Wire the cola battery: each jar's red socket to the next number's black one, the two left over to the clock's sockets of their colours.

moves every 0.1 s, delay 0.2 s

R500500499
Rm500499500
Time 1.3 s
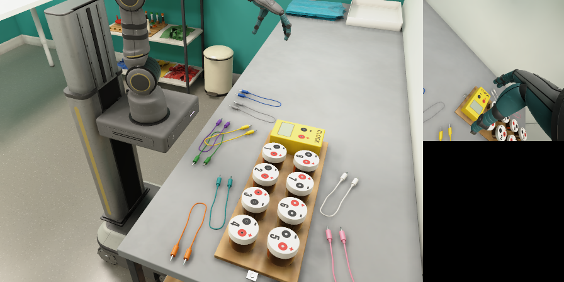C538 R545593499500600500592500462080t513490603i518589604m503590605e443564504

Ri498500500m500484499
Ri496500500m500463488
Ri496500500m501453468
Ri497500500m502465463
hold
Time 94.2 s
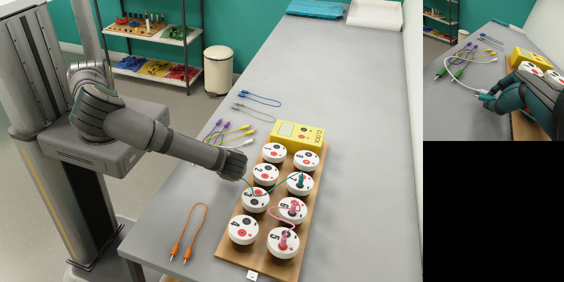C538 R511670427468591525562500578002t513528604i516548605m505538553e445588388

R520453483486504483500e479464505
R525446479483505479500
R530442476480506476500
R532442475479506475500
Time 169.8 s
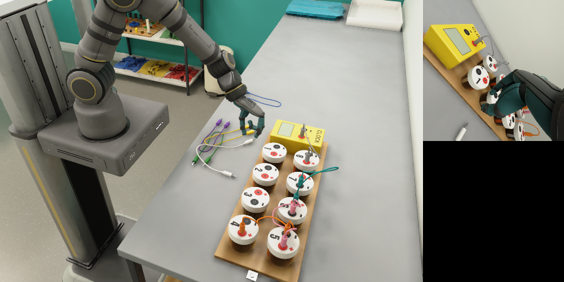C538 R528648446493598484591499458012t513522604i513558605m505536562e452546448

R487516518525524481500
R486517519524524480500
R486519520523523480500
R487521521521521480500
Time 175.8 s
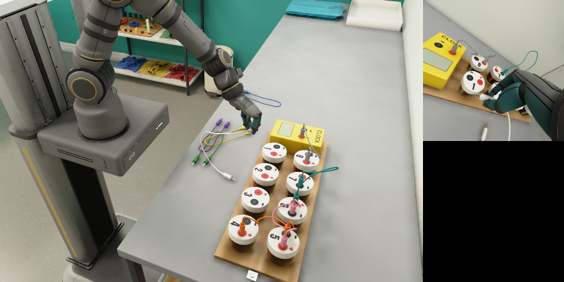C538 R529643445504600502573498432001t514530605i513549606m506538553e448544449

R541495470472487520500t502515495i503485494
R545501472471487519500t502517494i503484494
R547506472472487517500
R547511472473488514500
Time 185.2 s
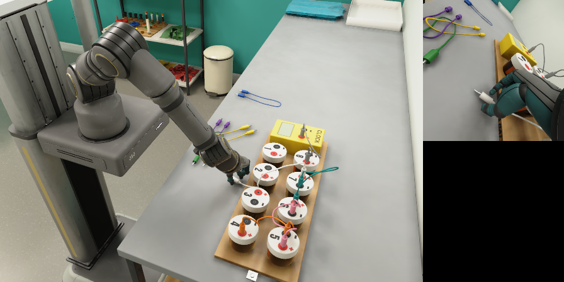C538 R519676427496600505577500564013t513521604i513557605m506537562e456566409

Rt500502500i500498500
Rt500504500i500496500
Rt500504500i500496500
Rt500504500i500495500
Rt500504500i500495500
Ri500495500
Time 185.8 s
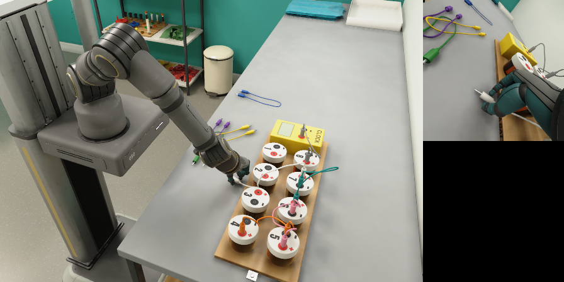C538 R519676427496600505577500564008t513524604i513554605m506537562e456567409

Rt500504500i501495500
Rt500499500i500499500
Rt500505499i501494498
Rt501511496i502489495m500500497
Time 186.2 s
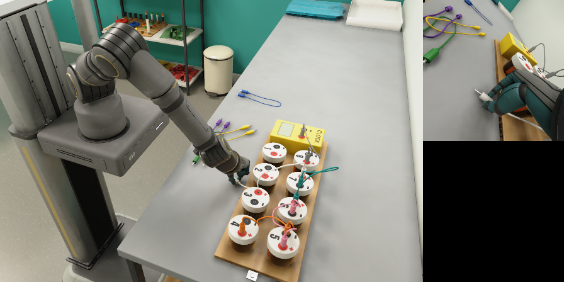C538 R519676427496600505577500564003t513527605i513550606m506537562e456567409

Rt501515494i502486494
Ri502488495
Rt501514495i502487495m500500497
hold
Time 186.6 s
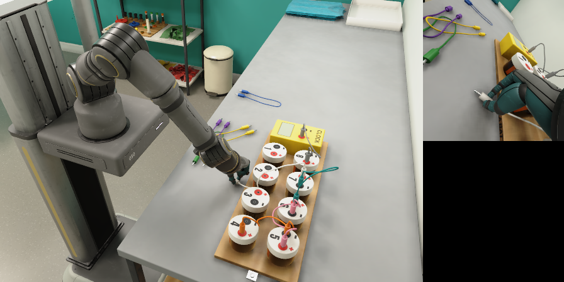C538 R519676427496600505577500564001t513528604i513548605m506537560e456567409

R500499500t502514496m500500497
R500497500499500500500
R500493500499500499500m500500498
R502485500498500498500
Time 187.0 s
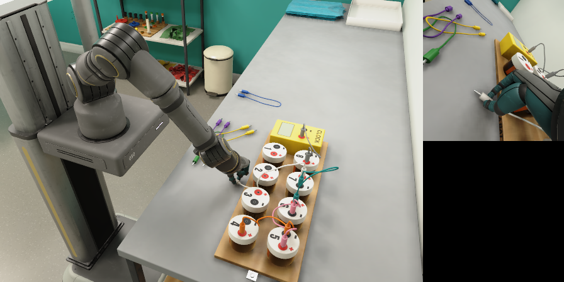C538 R519676427496600505577500564001t513529604i513548605m506537557e456567409

R503479501497499497500m500500498
R503481501497499497500
hold
Rm500501498
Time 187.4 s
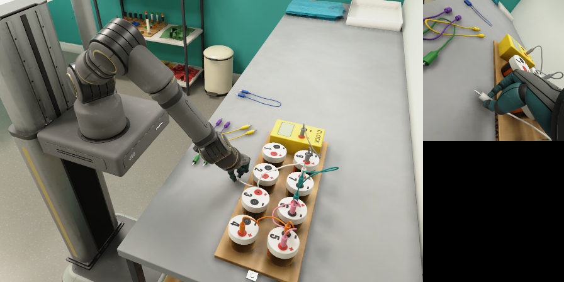C538 R519673427497600504577500564001t513529604i513548605m506537555e454564410

hold
hold
R499508499502501502500
R497515498503501503500
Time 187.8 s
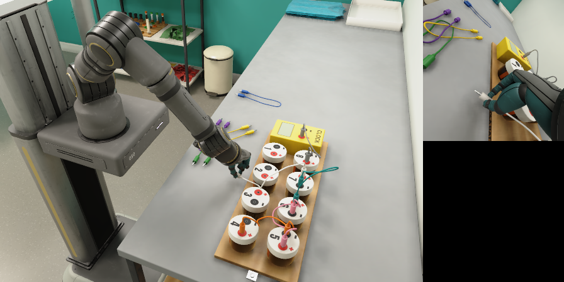C538 R519670427499600502576500565001t513529604i513548605m506538553e453562411

R497519498503501503500
R498516498
R499510499
hold
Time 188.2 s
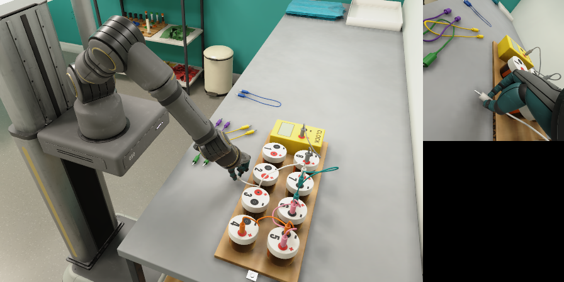C538 R519673427497600504577500564001t513529604i513548605m506538552e455564410

hold
hold
R500500500
hold
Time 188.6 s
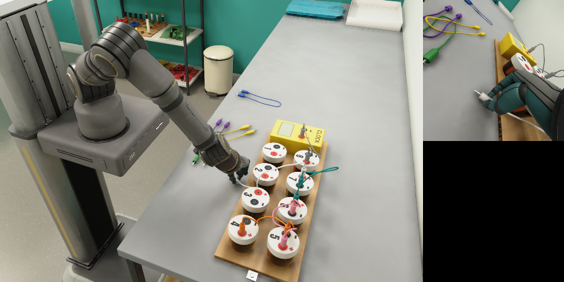C538 R519676427496600505577500564001t513529604i513548605m506538552e455566409

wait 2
Rt501507498i501493498
Rt499500500i500499500
Rt500499500i500501500
Rt500498500i500501500
Ri500502500
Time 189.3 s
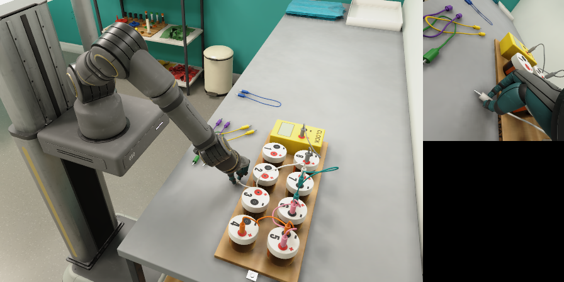C538 R519676427496600505577500564003t512528604i513549605m506538552e455566409

Rt501498500i500503500
Rt500495500i499506500m500499504
Rm500500504
Ri500504500m500499506
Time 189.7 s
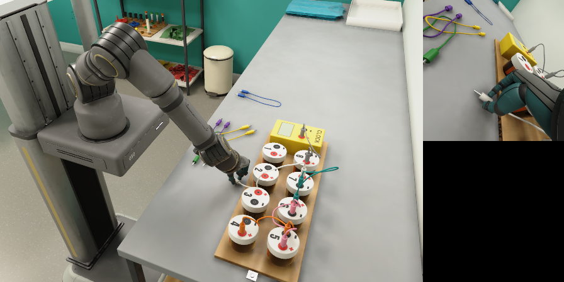C538 R519676427496600505577500564006t513526604i513552605m506538552e455566409

Ri500502500m499500504
Rm499501503
Rm500500502
R500498500m500500502
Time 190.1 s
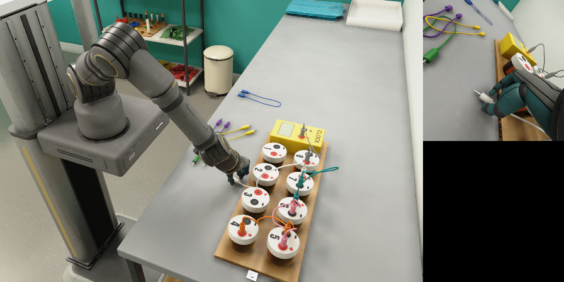C538 R519676427496600505577500564012t512522604i513557605m505537559e455566409

R500495500e501495505
R500488499m500500502
R500480499
R501472499
R502467498
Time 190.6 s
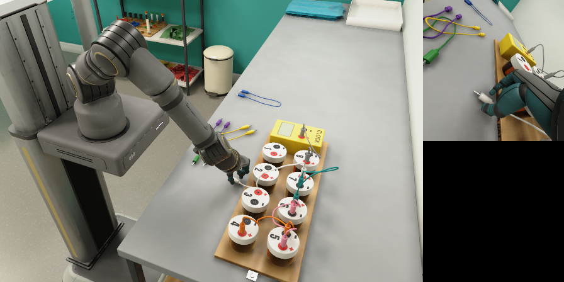C538 R519674427496600504577500564013t512522604i513557606m505537561e455565410

R502471498
R501480498
hold
hold
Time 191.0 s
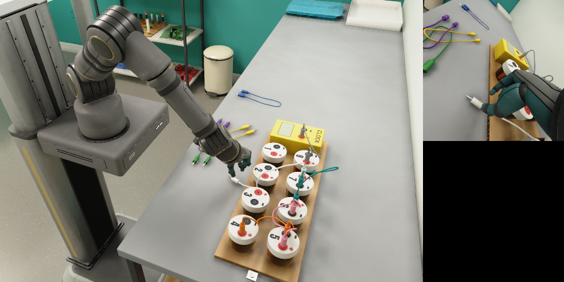C538 R519666426496600504577500564013t512522604i513557606m505537562e453559414

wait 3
R500499499
hold
R500500499
hold
hold
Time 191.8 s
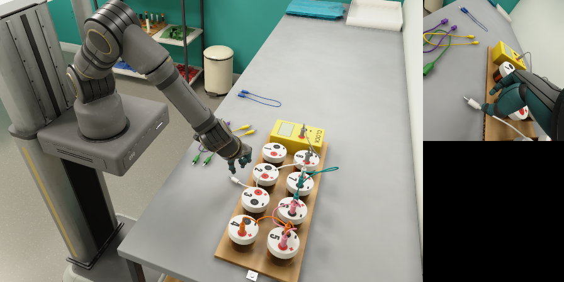C538 R519663426496600504577500564013t512522604i513557606m505537562e452558415

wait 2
R500507500502499502500
R500516500503498503500
R499526501505497504500
R499532500504497504500
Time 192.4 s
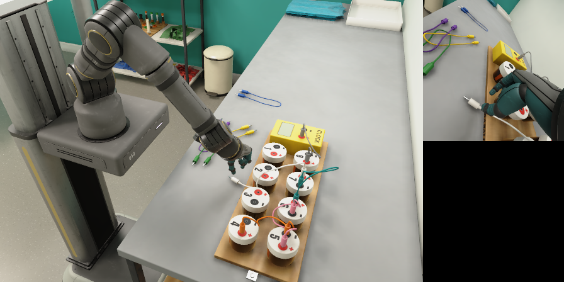C538 R519664426495600505577500564013t512522604i513557606m505537562e453558415

R499531500503498503500
R500526500
R500516500
hold
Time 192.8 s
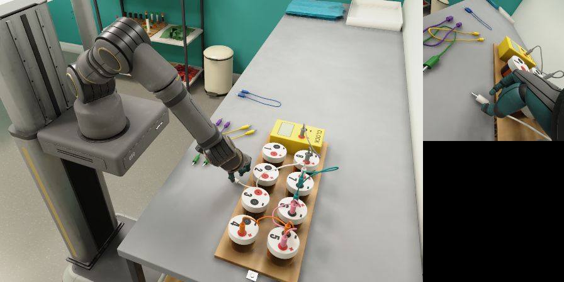C538 R519673426491599509575500566013t512522604i513557606m505537562e457565411

R500503500
hold
hold
hold
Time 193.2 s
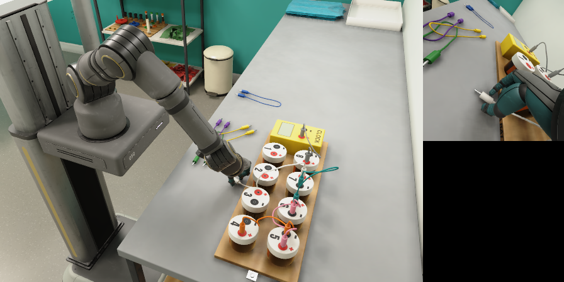C538 R519676426491599510575500567013t512522604i513557606m505537562e458568410

Rt500503500i500497500
Rt500505500i500494500
hold
Rt500504500i500494500
Rt500504500i501494500
Rt500504500i501494500
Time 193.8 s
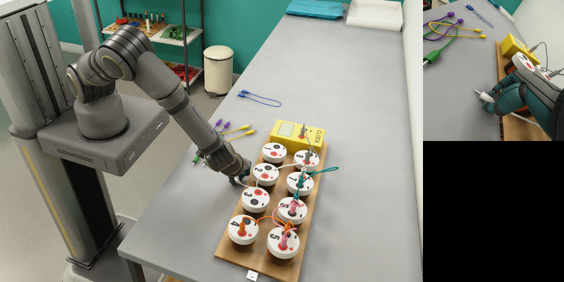C538 R519676427491599510575500567006t513526604i513552606m505537562e458568410

Rt501503499i501496498
Rt501508497i502491496m500499499
Rt501514495i502486494m500500497
Rt501515495
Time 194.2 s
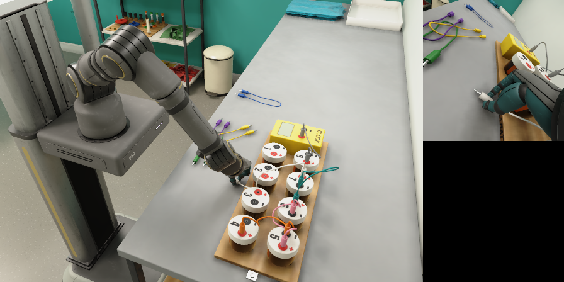C538 R519676427491599510575500567003t513527605i513549606m505537562e458568410

Ri502486495m500500497
Rm500500497
hold
Rt502515495m500500497
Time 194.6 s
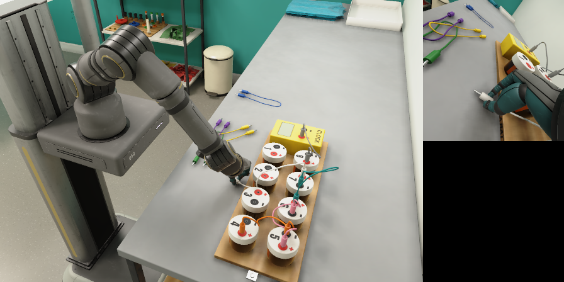C538 R519676427491599510575500567002t512528604i513548605m505537559e458568410

R500499499
R500496499
R500492499500500499500m500500498
R501485500498500498500
R503479501497499497500
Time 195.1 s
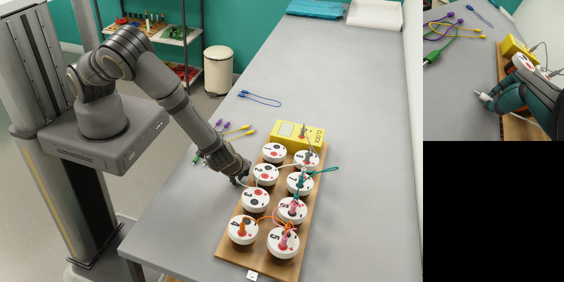C538 R519676426491599510575500567002t512528604i513548605m506537555e458568410

R503481501497499497500
hold
hold
R500498500
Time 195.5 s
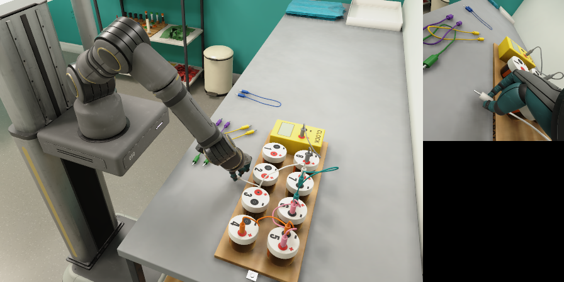C538 R520671427493600507574500567002t512528604i513548605m506537554e456564412

Rm500501499
hold
hold
hold
R508484502495499495500
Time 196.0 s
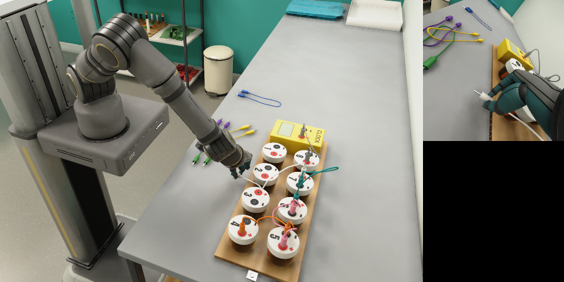C538 R520670427494600506574500567002t512528604i513548605m506538553e456563412

R516469505489498489500
R526453509483497483500
R532446512478496479500
R537443513476496476500
R539443514475495474500
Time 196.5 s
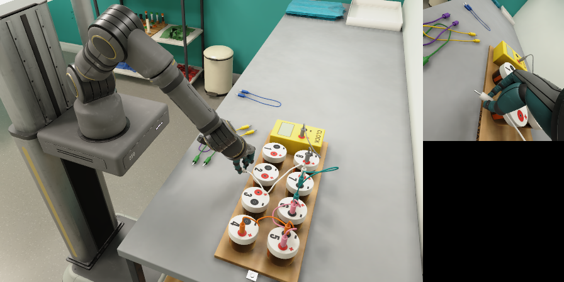C538 R524663427502600498573500568002t512528604i513548605m506538553e453558415

R541448514475495473500
R543456514475495472500
R546467514475495472500
R550476514475495471500e513537458
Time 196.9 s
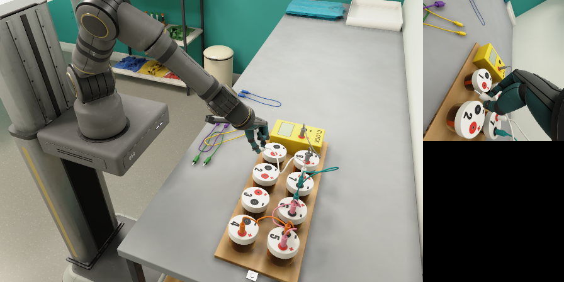C538 R536646431527592473570500572002t513528604i513548605m506538553e447551421

R552483514475495469500
R553489514476495469500
R550496513478496470500
R546503512480496473500
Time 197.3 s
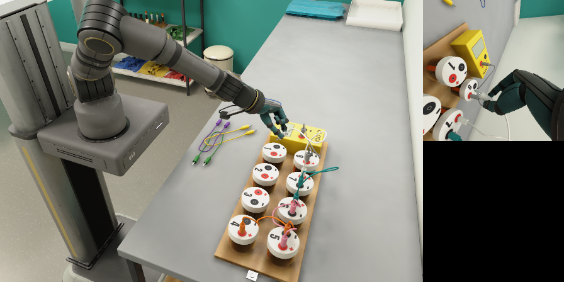C538 R551637434553571453565501576002t513528604i513548605m506538553e449558412

R536514510484496478500
R526523507488497483500e526549494
R515532505492498489500t503515495i502487495e520545495
R508536503495499493500e515541496
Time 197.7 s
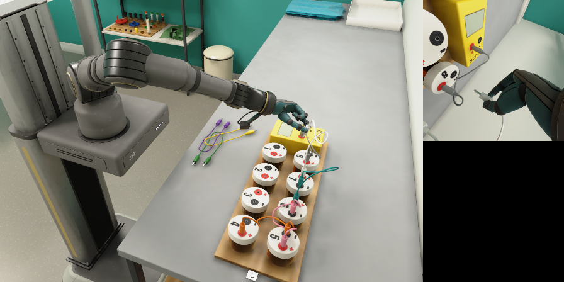C538 R567635437571541443562500578002t513528604i513548605m506538553e460574406

R503535502497499496500
R501530501
R500520500
R500511500
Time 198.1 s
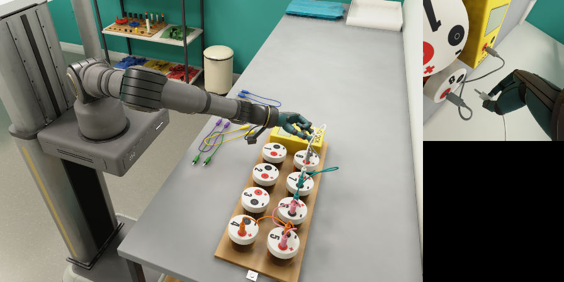C538 R571645438576529441561500579002t514528604i513548605m506538553e466587405

hold
hold
hold
hold
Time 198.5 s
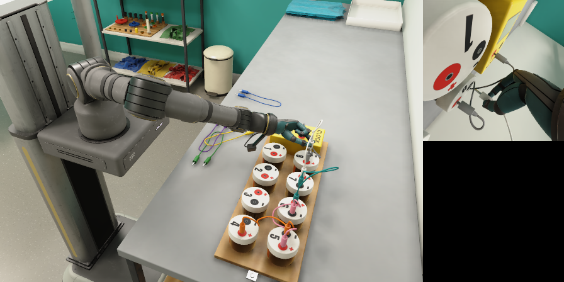C538 R571650438576528442561500579002t514528604i513548605m506538553e467591405

R500504500497500498500
R499508502495500496500
R499511502
R499510502t501515495i503485494
R500506501
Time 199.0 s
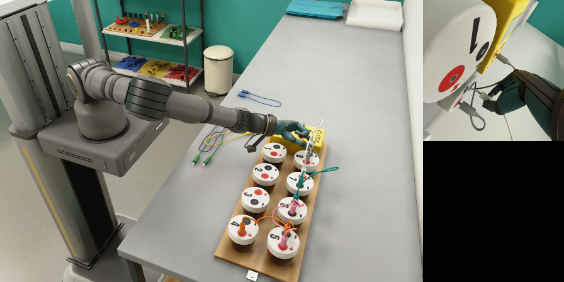C538 R571651438577526441561501579002t514528604i513548605m506538553e467592405

R500504500
hold
hold
hold
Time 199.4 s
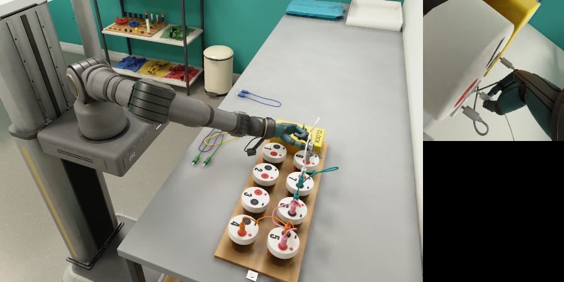C538 R571653439577523441561502579002t513528604i515548606m506538553e468594406

R500496498
R499491499
R499490499
Re498497498
